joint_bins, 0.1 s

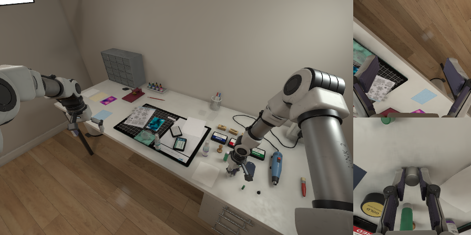R joints 118 29 111 -71 -14 45, 459 -389 772, 0 1 -100, 0 100 1, 22. L joints 126 0 67 0 -58 0, 680 248 1002, 0 0 -100, 0 100 0, 96. Torso joints 653. Camera 140 -21 1476, 75 -18 -64, -24 -97 0

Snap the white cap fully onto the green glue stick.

132 129 130 130 125 125 0 128 128 128 128 128 128 255 128
